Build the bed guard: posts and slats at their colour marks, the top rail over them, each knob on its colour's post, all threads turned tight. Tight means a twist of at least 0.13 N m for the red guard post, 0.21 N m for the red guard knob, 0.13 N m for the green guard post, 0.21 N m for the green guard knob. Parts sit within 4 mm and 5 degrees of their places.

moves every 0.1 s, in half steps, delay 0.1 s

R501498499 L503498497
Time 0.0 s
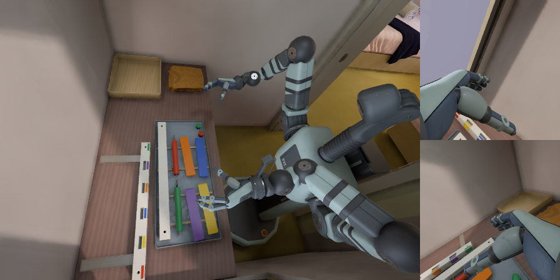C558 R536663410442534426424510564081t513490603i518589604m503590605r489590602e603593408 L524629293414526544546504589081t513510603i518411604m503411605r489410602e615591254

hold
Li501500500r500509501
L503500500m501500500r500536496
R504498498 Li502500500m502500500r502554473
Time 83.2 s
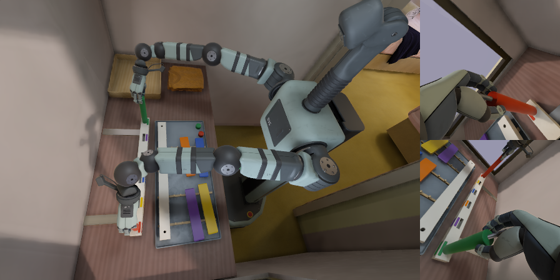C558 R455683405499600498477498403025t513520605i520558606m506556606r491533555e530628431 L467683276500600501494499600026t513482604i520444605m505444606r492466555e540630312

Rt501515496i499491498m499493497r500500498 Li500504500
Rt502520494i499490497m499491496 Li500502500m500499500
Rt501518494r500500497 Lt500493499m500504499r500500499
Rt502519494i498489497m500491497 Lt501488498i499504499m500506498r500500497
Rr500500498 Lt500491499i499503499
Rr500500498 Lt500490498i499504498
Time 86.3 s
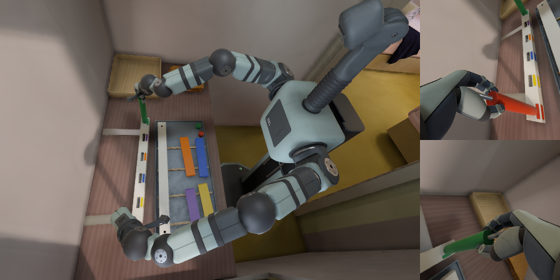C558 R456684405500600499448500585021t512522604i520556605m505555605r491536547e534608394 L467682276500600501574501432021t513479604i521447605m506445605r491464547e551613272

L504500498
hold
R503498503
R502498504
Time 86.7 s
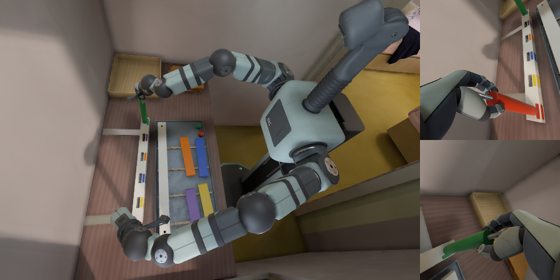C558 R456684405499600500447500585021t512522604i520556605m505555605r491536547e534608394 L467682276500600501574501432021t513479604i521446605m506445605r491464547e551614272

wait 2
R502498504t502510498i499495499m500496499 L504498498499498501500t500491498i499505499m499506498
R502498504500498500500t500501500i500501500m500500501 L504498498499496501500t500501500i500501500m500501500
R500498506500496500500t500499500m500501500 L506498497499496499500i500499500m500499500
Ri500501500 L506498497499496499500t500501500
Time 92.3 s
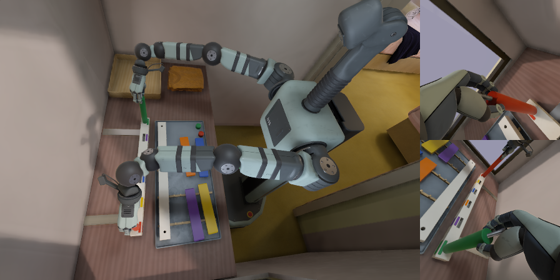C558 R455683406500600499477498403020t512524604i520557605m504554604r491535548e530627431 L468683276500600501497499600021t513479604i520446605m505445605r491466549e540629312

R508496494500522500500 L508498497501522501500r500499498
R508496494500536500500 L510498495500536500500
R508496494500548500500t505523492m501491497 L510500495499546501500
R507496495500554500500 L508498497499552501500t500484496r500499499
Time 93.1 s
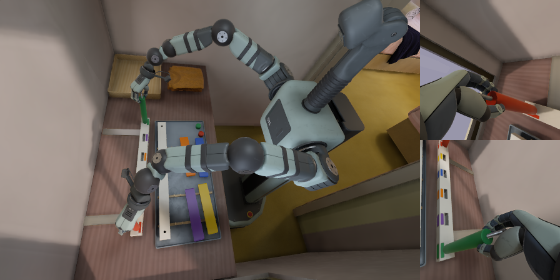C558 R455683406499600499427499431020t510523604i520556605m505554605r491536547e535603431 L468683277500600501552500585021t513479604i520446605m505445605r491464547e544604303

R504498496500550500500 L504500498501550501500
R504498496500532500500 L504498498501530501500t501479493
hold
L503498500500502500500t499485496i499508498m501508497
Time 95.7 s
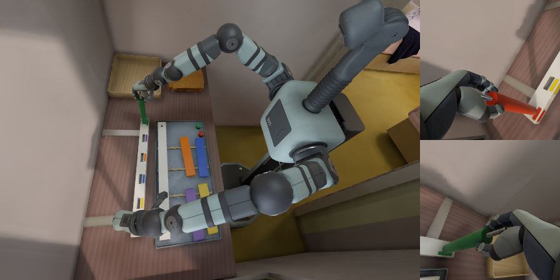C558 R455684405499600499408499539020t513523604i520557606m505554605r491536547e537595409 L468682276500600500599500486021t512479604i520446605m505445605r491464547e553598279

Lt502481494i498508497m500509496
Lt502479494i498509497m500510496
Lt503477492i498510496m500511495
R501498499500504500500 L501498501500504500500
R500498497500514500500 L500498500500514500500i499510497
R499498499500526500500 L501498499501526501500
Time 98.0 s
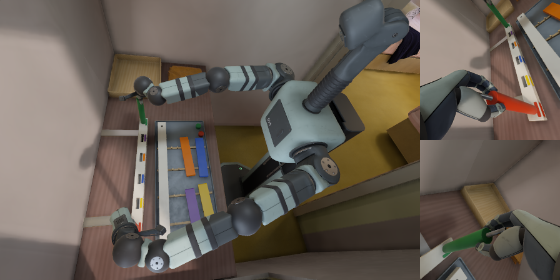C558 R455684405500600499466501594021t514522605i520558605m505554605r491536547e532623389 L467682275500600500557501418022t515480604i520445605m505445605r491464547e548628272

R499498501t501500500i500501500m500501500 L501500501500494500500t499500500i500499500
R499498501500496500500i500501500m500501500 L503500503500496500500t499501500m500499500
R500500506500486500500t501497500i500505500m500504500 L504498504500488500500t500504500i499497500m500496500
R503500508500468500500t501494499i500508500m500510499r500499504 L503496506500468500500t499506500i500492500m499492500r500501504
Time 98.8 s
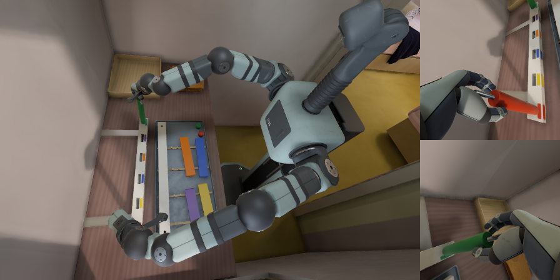C558 R453684405500600500432500573040t514513604i520566605m505565605r491534552e533606400 L466683275500600501585501447038t514486604i520435605m505436605r491465550e550608275

R503502500499386501500 L503502500500388500500r500501504
R500502500500384500500 L500502500500386500500
R501500501500382500500t500501500r500500501 L501502501500386500500
R501500501500384500500 L501500501500386500500
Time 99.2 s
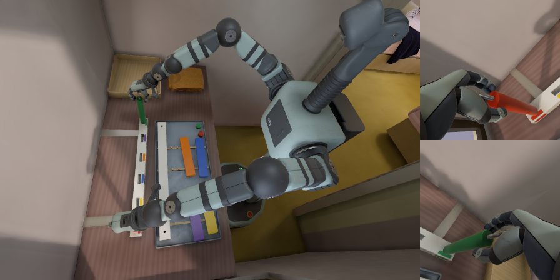C558 R453683404499600499400499502039t513513604i520564605m505565605r491534555e537596421 L466682275500600501597500523038t513486604i520435605m505436605r491466555e551595289

R502500504500386500500 L501500501500388500500
R502502504500390500500 L501502501501392499500
R504502501501398501500 L504506501501400499500e459610574
R504502501501416501500e473610505 L504504504501418499500
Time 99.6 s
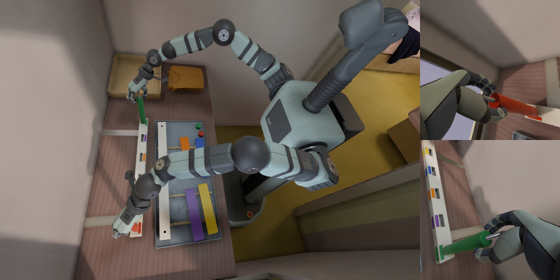C558 R453683404499600498429498429038t513514604i520564605m505565605r491534555e535605431 L467682275499600501551500586038t513486605i520435605m505436605r491466555e545604304

R506500503503440500500 L503500506500440500500e483606533
R507498501501456499500 L506500503501456501500
R510496495500464500500e484590452 L508498500500466500500
R513500498e492554471 L510502498
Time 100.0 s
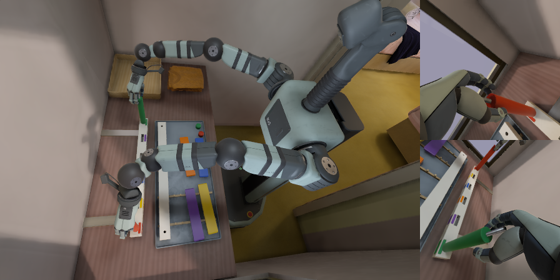C558 R452683405499600499467499406038t513514604i520564605m505565605r491534555e530625430 L466683275500600501509499600038t513486605i520435605m505436605r491466555e540623313

Re497520489 L510502498
hold
hold
hold
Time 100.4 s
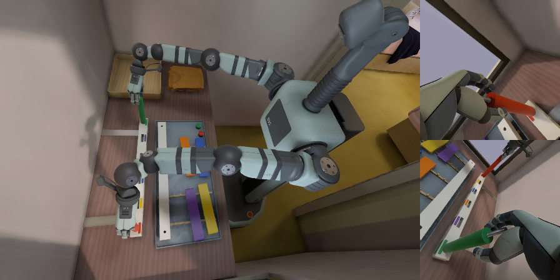C558 R453684405499600498478498402038t513514604i520564605m505565605r491534555e529631427 L466683275500600501497499600038t513486605i520435605m505436605r491466555e540629312

hold
L510500495
R511496497 L513500495
hold
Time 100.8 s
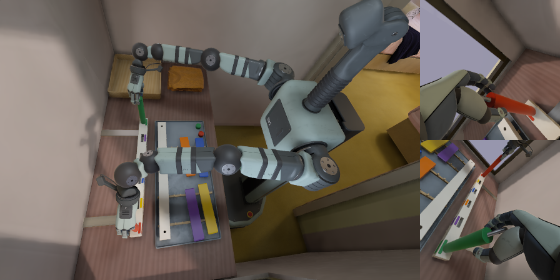C558 R452683405499600498478498402038t513514604i520564605m505565605r491534555e529631427 L467683275500600501498499600038t513486605i520435605m505436605r491466555e540629312

hold
hold
hold
Rt500502500i500497500m500497500 Lt500497500i500503500m500503500
R508498497t500504500i500495500m500495500 L508498500t500495500i500505500m500505500
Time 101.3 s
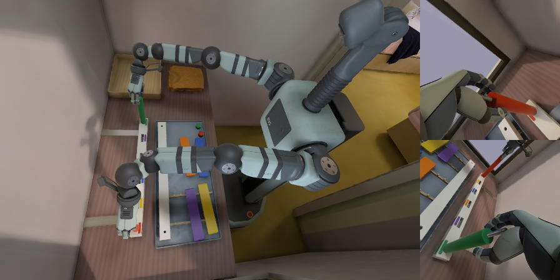C558 R453683405499600498478498402038t513514604i520564605m505565605r491534555e529630428 L467683275500600501498499600038t513486605i520436605m505436605r491466555e540628312

Ri500495500 Lm500505500
R510498495t500504500i500495500m500495500 L511498500t499495500i500505500m500505500
Rt500503500i500499500m500495500 Lt499496500i500505500m500505500
Rt499503500m500495500 Lt499501500i500505500m500505500
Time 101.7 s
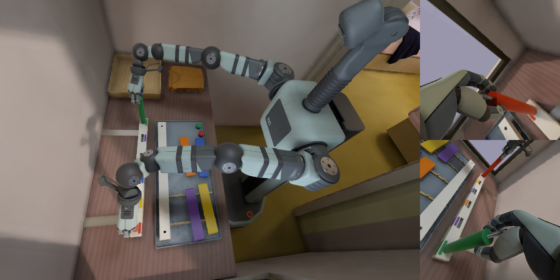C558 R453683405499600498478498402028t513518604i520559606m505559605r491534555e529630428 L468683275500600501498499600027t513481605i520441605m505442605r491466555e540627312

Rt499503500m500495500 Li500505500m500505500
R508496497t500503500m500501500 Li500505500m500501500
R508496497500510500500t500504501 L508498500500510500500t500492499i500502499m500502499
R508498497500522500500t500503500i500497500m500497499 L508498500500522500500t501482496i499504498m500505497r500500498
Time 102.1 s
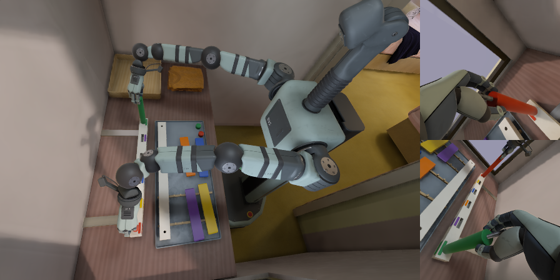C558 R453683405499600499478498403025t512521604i520560606m505557606r491534555e529630428 L468683275500600501498499600025t513483605i520446606m505445606r491466555e540626312

R510496498500538500500t501510498i500494499m500493498r500500498 L508496500500536500500t502476493i499508497m500509496
R508496497500550500500t502515495i499491498m500490497 L508498497500546500500r500500497
R508496497500554500500t502517495i499491498r500500497 L507496495501552501500t501480494i499511497m499510496
R507496495500552500500t503518494i499490497m499490496e517448505 L506496497500554503500r500500498
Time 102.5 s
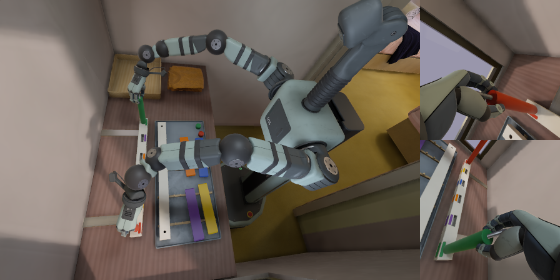C558 R453683405500600498451498413022t512523604i520558605m506556605r491534554e532615433 L468683276500600501526499597021t513479604i520445605m506445605r491466553e542613311

R506496497500552500500t503520493i499490497m499489496r500500498 L504498498499554501500t501479493m499511496r500500498
R506496497500552500500t504522492i498490497r500500498 L504498498500552500500t501477493i498512497r500500498
R503496497501554501500r500500498 L504498498500552500500r500500498
R503496497501550501500r500500498 L504498498501550501500i498512496r500499498
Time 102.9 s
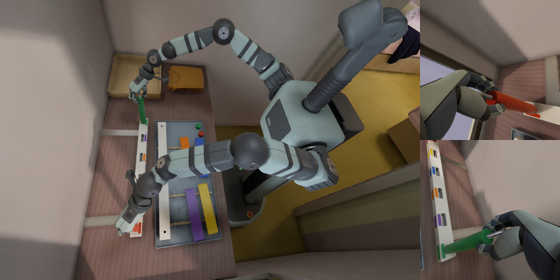C558 R453683405499600499422499438021t512523604i520557605m505555605r491534551e536604434 L468683276500600501561500579021t513479604i520445606m505446605r491466550e546601305

R506496497500530500500 L504498498501532501500t501477492i498513495m500512495r500499498
R506496497500512500500r500501498
hold
Lr500499499
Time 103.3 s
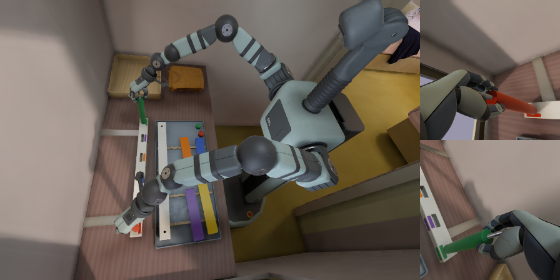C558 R454683405499600499411499454021t512523604i519557605m505555605r491534549e537600432 L468683276499600501575500566021t513479604i521445605m505446605r491465548e548596300

R503496497m500489495r500501499
hold
L504496501
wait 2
R503496497500510500500 L503496500500512500500
R503496497500522500500 L503496500500524500500
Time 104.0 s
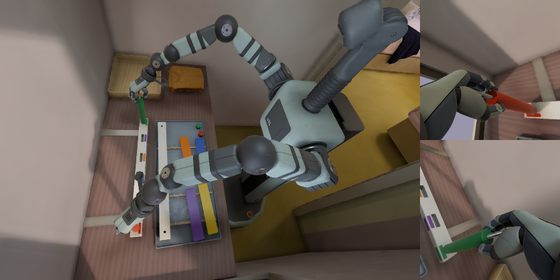C558 R453683405499600499411499454021t512523604i519557605m505555605r491535548e537600432 L468683276499600501575500566021t513479604i521445605m505446605r491464548e548596300

R504496496500536500500 L501496499500538500500
R504496496500548500500 L501496499500548500500
R503496497500554500500 L501496499500552500500
R503496497500554500500 L504496498500552500500
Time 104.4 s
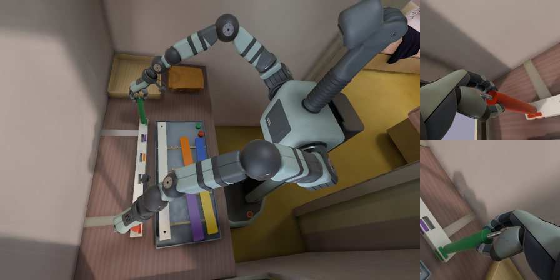C558 R453683405499600499403499476021t512523604i519557605m505555605r491535548e537597429 L467683276500600500589500546021t513479604i521446605m505446605r491464548e550595296

R503496497499554501500 L504496498500554500500
R503498497500554500500 L503496500501554501500
R504496498500554500500 L503496500501554501500
R504496498500552500500 L503496500500550500500
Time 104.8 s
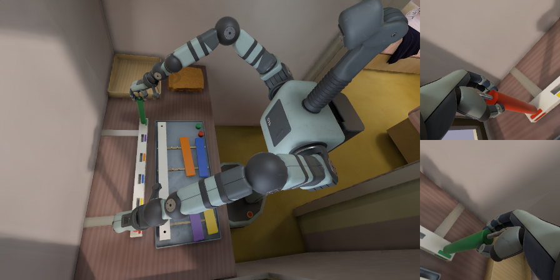C558 R453683404499600499401499514021t511523604i519557605m505555605r491535548e537597421 L467683276500600501600500509021t513479605i521446605m505446605r491464548e551595288

R503496500500534500500 L503496500500532500500
R503496500
hold
Lt503477492r500499499
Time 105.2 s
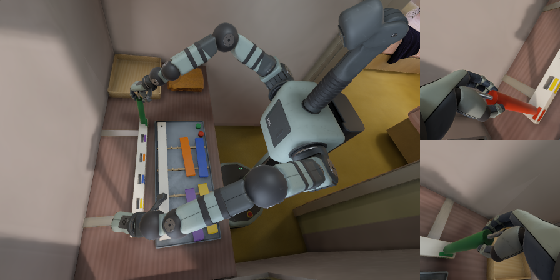C558 R453684404499600499407500537020t509523604i520556605m505555605r491535548e535598415 L467683275500600501599500485021t513479605i521446605m505446605r491464548e552598283

Rt508521493m499488495r500501499
hold
R503496503
R500496506 L502494504
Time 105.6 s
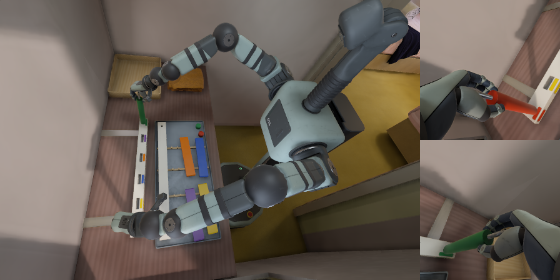C558 R453684404499600499407500537020t509523604i520556605m505555605r491536547e535598415 L467683275500600501599500485021t513479605i521446605m505446605r491463547e552598283

R497496506t509521492i499490497
hold
R503496503 L503494503
hold
Rt508523492i498490497
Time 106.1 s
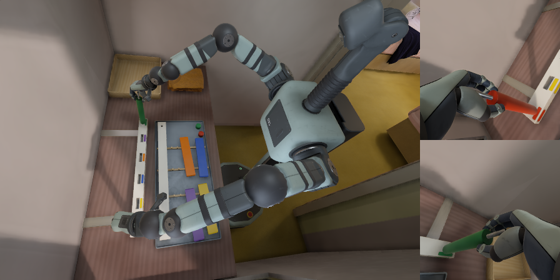C558 R453684405499600499407500537020t511523604i521556605m505553604r491536547e535598415 L467683275500600501599500485021t513479605i521446605m505446605r491463547e552598283

R501496501500506500500t508524491i498489496
R501496501500510500500
R500496500500516500500t508525491
R499496501500522500500
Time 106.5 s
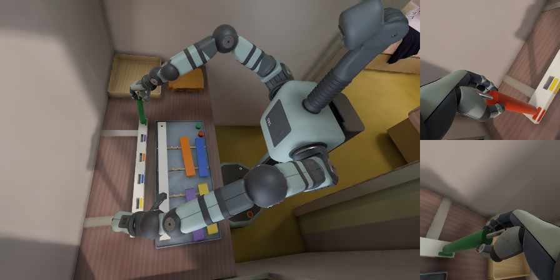C558 R453684405500600499409500541020t511522604i521556605m505553604r491536547e535599414 L467683275500600501599500485021t513479605i521446605m505446605r491463547e552598283

R499494501499526501500
R500496500499528501500
R500496500500528500500
R500496500500528500500 L503496503
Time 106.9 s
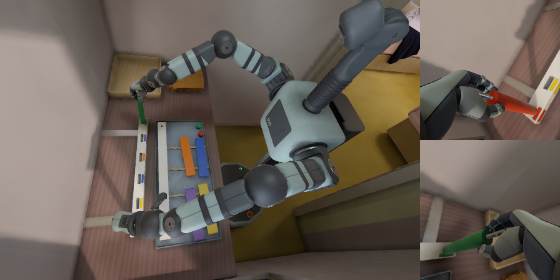C558 R453684405500600499418500557019t510522604i521555604m505552604r491536547e534601410 L467683276500600501599500485021t513479605i521446605m505446605r491463547e552598283

R500498500501520501500
Rt511525491
R500498500499504501500
Rt513525490
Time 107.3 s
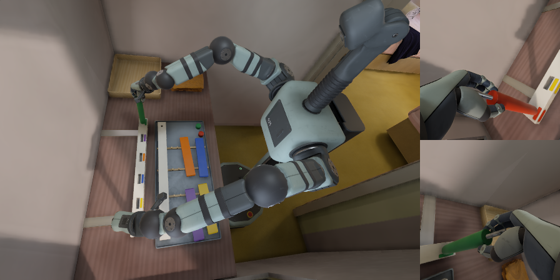C558 R453684405500600500424500565018t509523604i521555604m505551604r491536547e533605406 L467683276500600501599500485021t513479605i521446605m505446605r491463547e551598283

hold
R499496499500504500500
R497496500500510500500
R497498500500520500500
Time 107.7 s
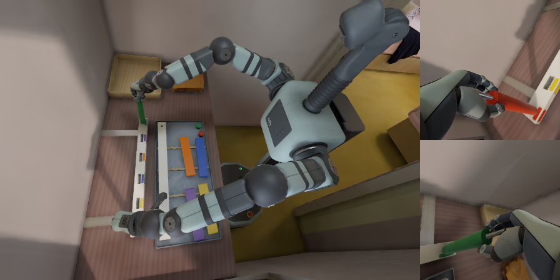C558 R453684405500600499426500567018t509523604i521555604m505551604r491536547e533605405 L467683276500600501599500485021t513479605i521446605m505446605r491463547e551598283

R497498500499526501500t514525491i497489497m500493497
R496498499499522501500
hold
R497500497
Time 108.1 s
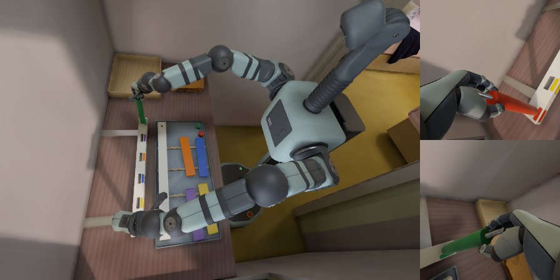C558 R453683405500600499436501577017t509523604i519555604m505549603r491536547e532610401 L467682276500600501599501485021t513479604i521446605m505446605r491463547e551598283

Rt515525490m500496498
hold
R501500501500500500500
hold
hold
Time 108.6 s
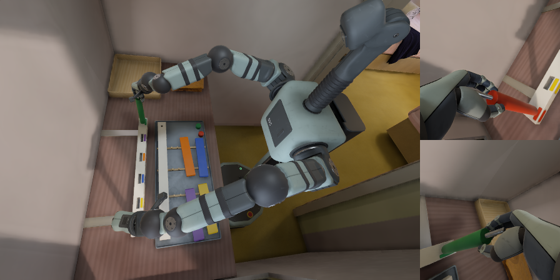C558 R453684406500600499436501577016t510524604i519555605m505548602r491536547e532610400 L467683276500600501599500485021t513479604i521446605m505446605r491463547e551598283

Rt514524490i499488496m500499500
hold
Rt509515496i499493498 L501498501500504500500
R493498496t501502500i500499500 L501498501500514500500t503476492i497513495m500511495
R491498495t500499500i500501500m500500499 L501496501499528501500
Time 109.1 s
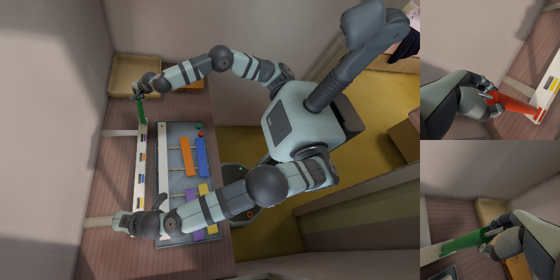C558 R454684406500600499436501577016t510523604i519555605m504547602r491536547e532610401 L467682276500600501599500483021t513479604i521446605m505446605r491463547e551598283

R494498495500500503500m500501500 L500496503499542501500
Rt503501499i500502500m500501499 L500496503500552500500
Ri500502500 L500496503501554501500
Rt504501499i500504500m500503499 L502494504501554501500
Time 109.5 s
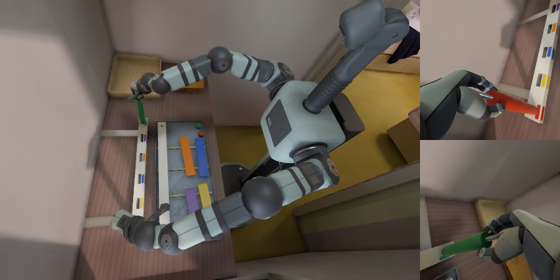C558 R452684405499600499436500577024t507517604i519557605m504551603r491536547e532610400 L467683275500600500589500454021t515479605i519446605m506446605r491463547e551604278

Rt506497500i500508500m500511501r500499503 L502494507500556500500
Rt507497501m501514502r500499504 L503494508499556501500
Rt506497501i501505500m501512502r500499504 L504496504499552501500t498475491i499512496m499509496e489618500
Rt502499501i501501501m501505502r500499505 L506494503499544501500
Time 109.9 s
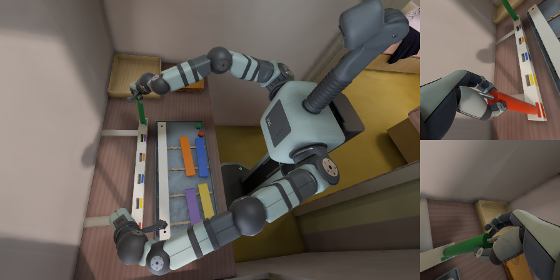C558 R452683404499600499436500577037t513514604i519564605m505563604r491535550e532610400 L466683275500600500564500423021t518480605i519446605m506448605r491463547e549622272

Rt499500501m500500501 L509494503501526501500t494475491m499507497
Rt498501500i500499500r500499504 L510494504
Rm500499500 Lt492476492i498514496m500508497
L509494505500500500500
